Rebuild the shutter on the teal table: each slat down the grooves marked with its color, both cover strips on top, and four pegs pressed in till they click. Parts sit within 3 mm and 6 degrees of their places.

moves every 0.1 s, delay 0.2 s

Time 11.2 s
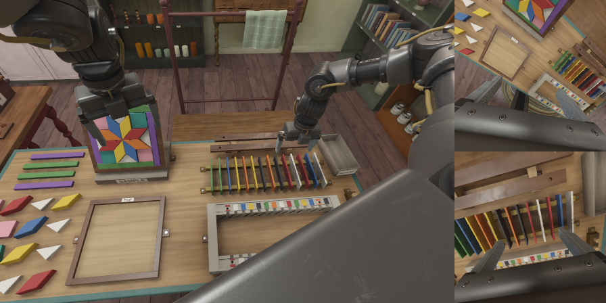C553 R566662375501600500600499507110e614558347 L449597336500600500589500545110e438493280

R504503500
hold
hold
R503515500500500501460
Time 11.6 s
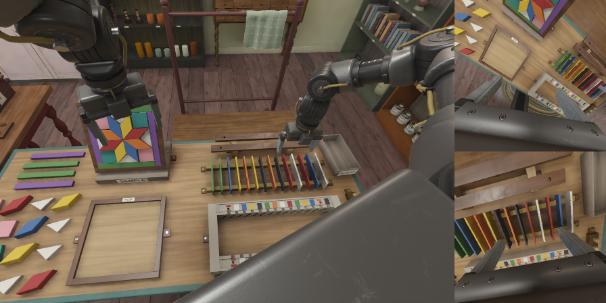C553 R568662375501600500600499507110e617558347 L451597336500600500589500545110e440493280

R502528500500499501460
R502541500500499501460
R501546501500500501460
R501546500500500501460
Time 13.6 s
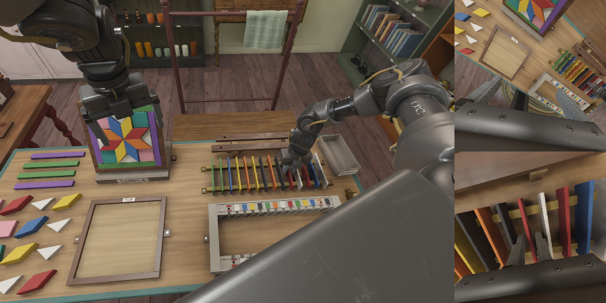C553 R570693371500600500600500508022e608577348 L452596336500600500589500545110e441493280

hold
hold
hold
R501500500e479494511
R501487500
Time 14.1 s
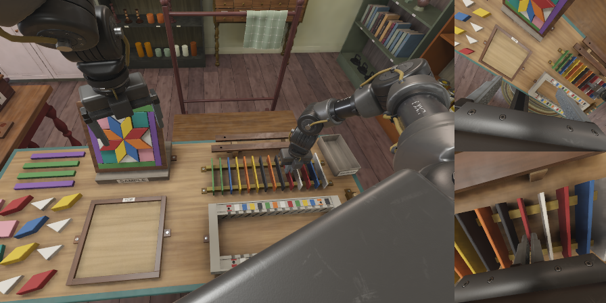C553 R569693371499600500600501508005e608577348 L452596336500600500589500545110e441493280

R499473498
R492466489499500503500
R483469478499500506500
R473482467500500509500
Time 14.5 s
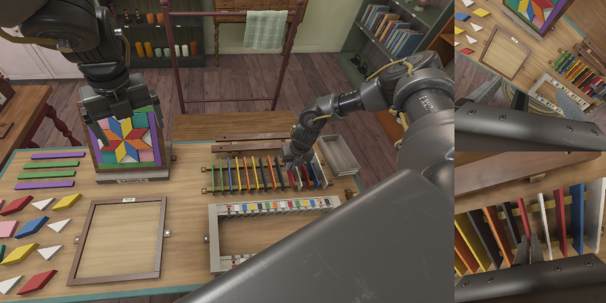C553 R569686371499600501600501508005e610573348 L452597336500600500589500545110e441493280

R466494459500499512500
R463502455500499513500
R462503455500499514500e482510508
R462503455500500513500
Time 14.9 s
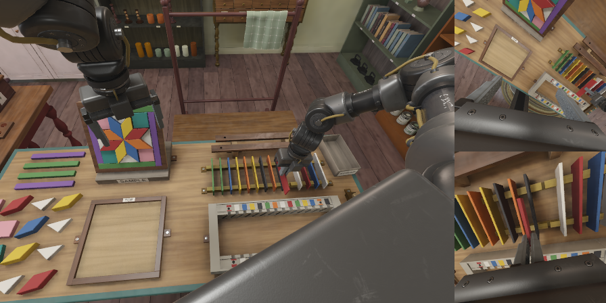C553 R557679358487599501599513509005e617569345 L452597336500600500589500545110e441493281

R462502454499500513500
R462502454499499514500
R462502454500499514500
R462502454500499513500
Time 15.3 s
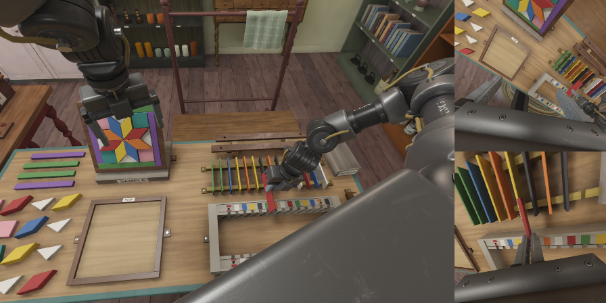C553 R542679340471596501595529509005e619573343 L452597336500600500589500545110e441493280

R463502454500500513500e465529510
R463503454500499514500e463533508
R465504455500499513500
R469508460500499511500
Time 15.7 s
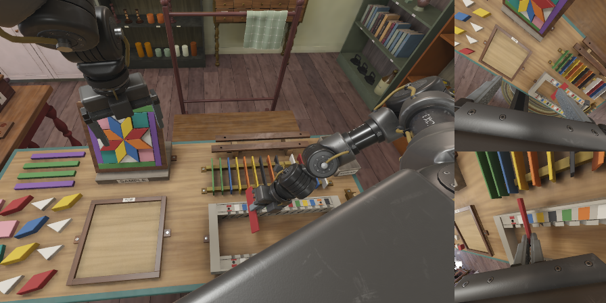C553 R526678323455589502589545510005e617583341 L452597336500600500589500545110e441493280

R477513468499500509500
R487514481499500506500
R496511491
R501507497
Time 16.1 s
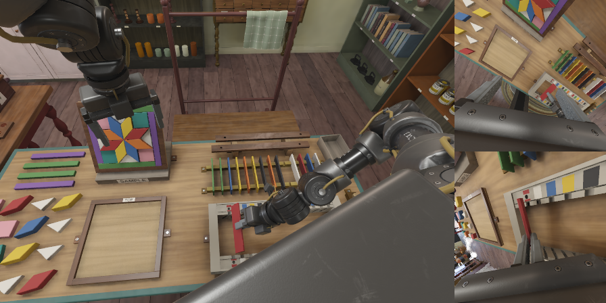C553 R514681309443582502582556511005e613596337 L452597336500600500589500545110e441493280

hold
R503504498
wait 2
R502508498500500500500
R501513497
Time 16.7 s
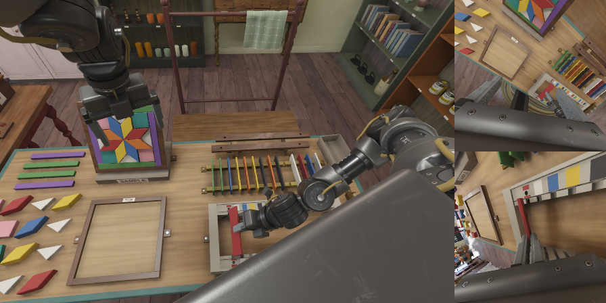C553 R514682309442581502581557511005e612599336 L452597336500600500589500545110e441493280

R501515496496501500500
R499514495493501500500
R494518497493500499500
R489522499496499499500
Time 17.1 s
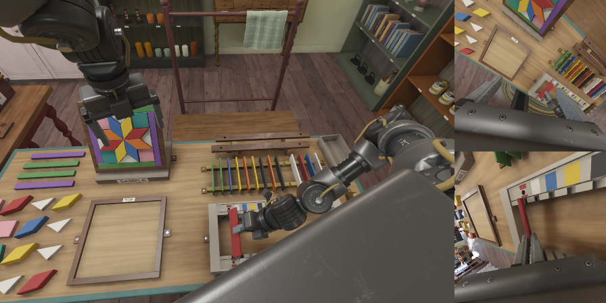C553 R513685308442581502581558510005e611600335 L452597336500600500589500545110e441493280

R487523498498498499500e453514513
R490519498e458512511
R495513498
hold
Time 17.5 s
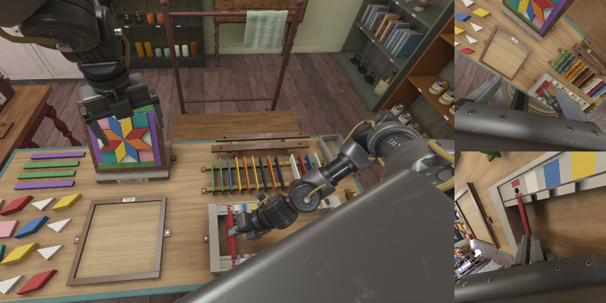C553 R509692308443582496582557507005e605603337 L452597336500600500589500545110e441493280

hold
R502502499
hold
R502502499499500501510
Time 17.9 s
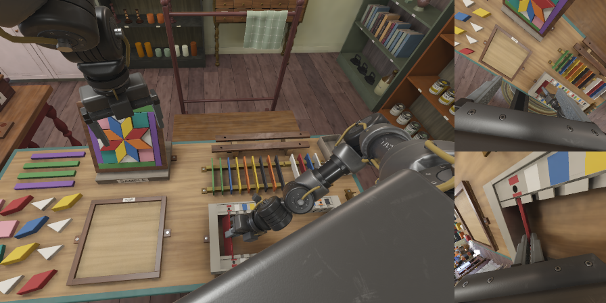C553 R508695308443582496582557507005e602605337 L452597336500600500589500545110e441493280

R502502499499500501507
hold
hold
R506496501
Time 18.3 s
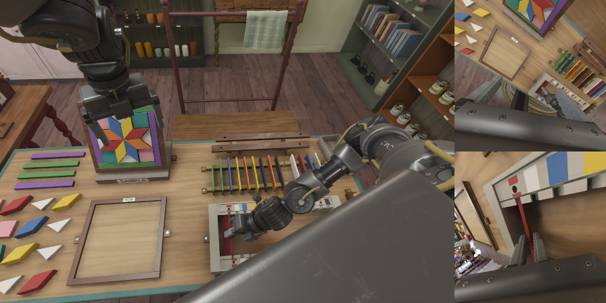C553 R508695308442582496581558506015e602605337 L452597336500600500589500545110e441493280

R513484506
R516476519
R514476536500500499500
R518485546500500496510
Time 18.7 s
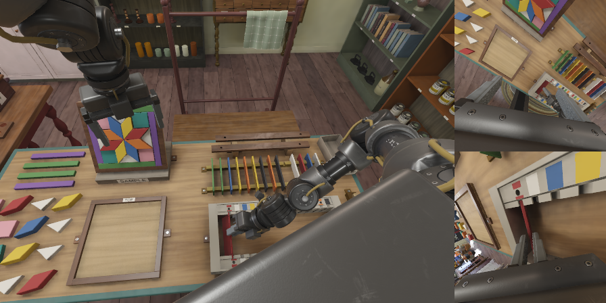C553 R510690310443582496581558506012e605603337 L452597336500600500589500545110e441493280

R530494547500500492500e485468524
R541501543500500488500
R548504541500500487500
R550505540500500487500
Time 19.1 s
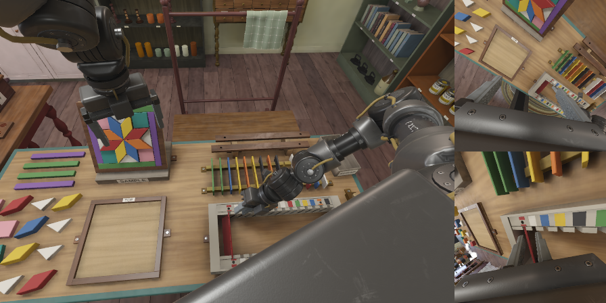C553 R519684327448586497585552507022e611590341 L452597336500600500589500545110e441493280

R551506539501500487500
R549505539501500487500e484482515
R549505540501500487500e482482516
R549505540500500487500
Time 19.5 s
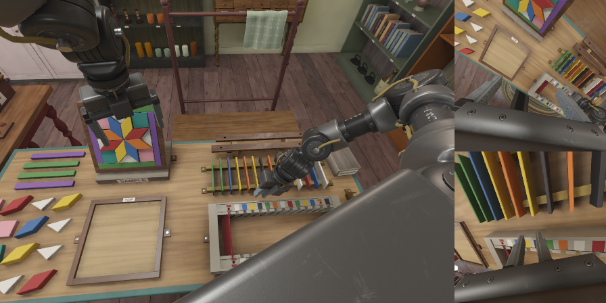C553 R538685343464593498593536507022e616580343 L452597336500600500589500545110e441493280

R549505540500500487500
R549504540501500487500
R549504540501500487500
R546504537501500487500
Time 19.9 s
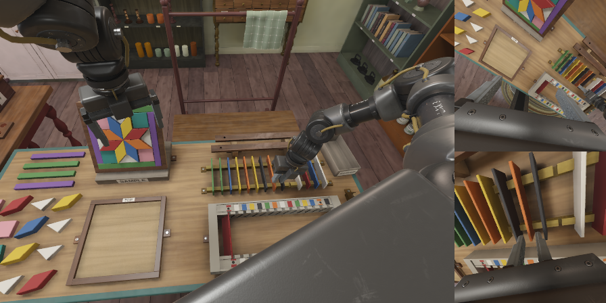C553 R557686358481598498598519507022e617574344 L451597336500600500589500545110e440493280

R541504534501500488500e472493517
R532503526501500491500
R519503516500500496500
R508503506
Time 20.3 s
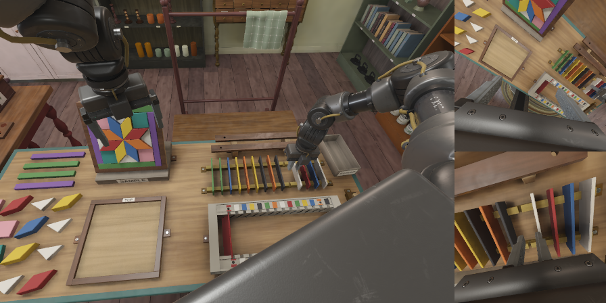C553 R574686372498600500600502507022e614572346 L451597336500600500589500545110e440493280

R503503501
hold
hold
hold
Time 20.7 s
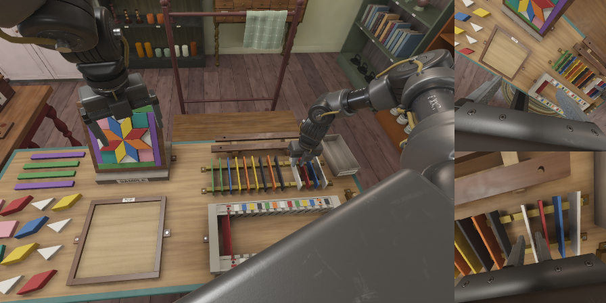C553 R577686375500600500600500508022e613571347 L451597336500600500589500545110e440493280

hold
hold
R500503500
R499503500
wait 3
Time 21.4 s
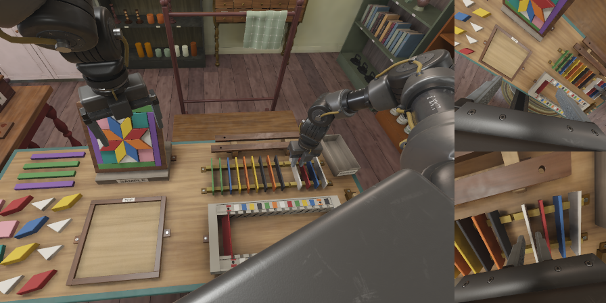C553 R577687375500600500600500508022e613572347 L451597336500600500589500545110e440493280

R501509495
R501516490500500500500
R502521491
R501519496
R501513499
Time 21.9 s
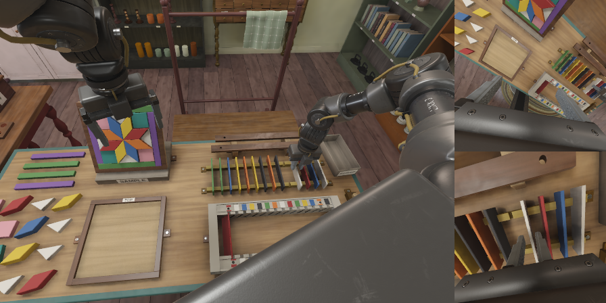C553 R577690373500600500600500508022e613573346 L451597336500600500589500545110e440493280

hold
hold
R501503500500500500478
hold
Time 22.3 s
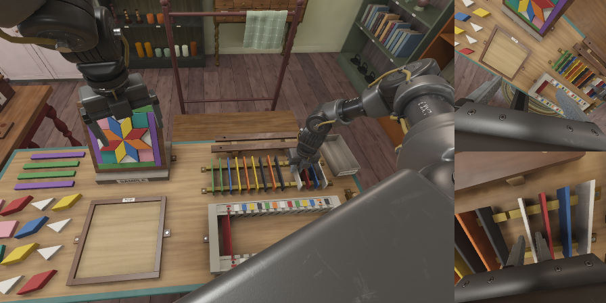C553 R577694372500600500600500508022e611576346 L451597336500600500589500545110e440493280

hold
R501502500
hold
hold
R500500500
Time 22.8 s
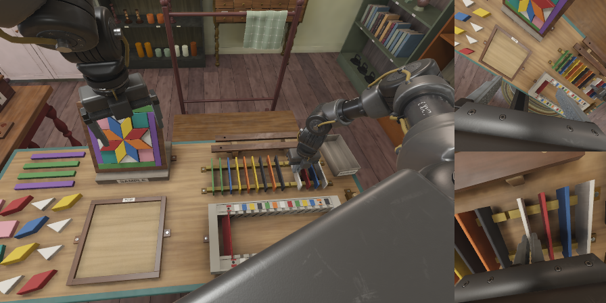C553 R577694372500600500600500508005e612576346 L451597336500600500589500545110e441493280

R500487500
R499473498500500501500
R491466489500500504500
R482469477500500507500
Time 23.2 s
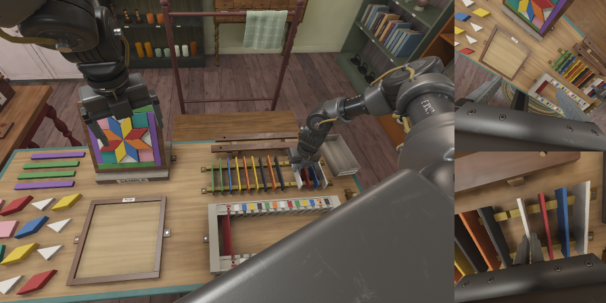C553 R577690372501600501600499508005e612575346 L451597336500600500589500545110e440493280

R471481466499500510500e501488502
R465494459499499512500e493497505
R462503456500499513500
R461504455500499513500
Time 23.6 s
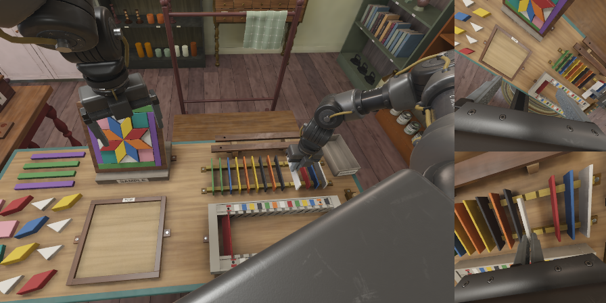C553 R568679363491600501599509508005e621568343 L451597336500600500589500545110e440493281

R461503456500500513500
R460502455500500513500
R460502454500500513500
R460502454500499513500e475521511
